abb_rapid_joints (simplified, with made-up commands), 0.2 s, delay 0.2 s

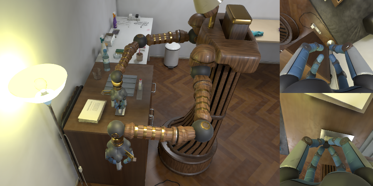R joints -10 89 -98 71 92 -82 -159, 621 279 932, 0 0 -100, -50 -87 0, 23, tips 0 -22 179, 21 0 179, 0 21 179, -21 0 179. L joints 93 84 -81 87 84 -98 -87, 502 780 1018, 0 0 -100, -17 99 0, 33, tips 0 26 179, 26 0 179, 0 -26 178, -27 0 179. Torso joints 312. Base. Camera 311 1361 2062, 10 -74 -67, -99 -14 0
T_ROB_R: MoveAbsJ [-10.1,89.0,-98.3,71.1,91.6,-81.7,-159.0], v10, fine, tool0;
T_ROB_R: g_MoveTo 23.2;
T_ROB_R: Set_thumb [0.0,-21.5,178.7];
T_ROB_R: Set_index [21.3,0.3,178.8];
T_ROB_R: Set_middle [0.3,21.3,178.6];
T_ROB_R: Set_ring [-21.4,-0.3,178.6];
T_ROB_L: MoveAbsJ [93.1,84.2,-81.4,87.5,83.6,-98.3,-86.6], v10, fine, tool0;
T_ROB_L: g_MoveTo 32.8;
T_ROB_L: Set_thumb [0.0,26.3,179.0];
T_ROB_L: Set_index [26.3,-0.1,178.6];
T_ROB_L: Set_middle [0.1,-26.1,178.3];
T_ROB_L: Set_ring [-26.8,0.4,179.2];
Set_torso [312.1];
Set_base [0.0,0.0,0.0];

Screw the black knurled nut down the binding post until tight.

T_ROB_R: MoveAbsJ [-10.2,88.6,-97.9,70.8,91.3,-82.1,-149.0], v10, fine, tool0;
T_ROB_R: g_MoveTo 5.4;
T_ROB_R: Set_thumb [0.0,-16.2,176.5];
T_ROB_R: Set_index [11.3,0.3,174.8];
T_ROB_R: Set_middle [0.3,12.6,175.2];
T_ROB_R: Set_ring [-12.8,-0.3,175.3];
T_ROB_L: g_MoveTo 32.9;
T_ROB_L: Set_thumb [0.0,26.2,179.0];
T_ROB_L: Set_index [26.4,0.0,178.6];
T_ROB_L: Set_middle [0.0,-26.2,178.3];
T_ROB_L: Set_ring [-26.7,0.4,179.2];
Set_base [-0.1,0.0,0.0];
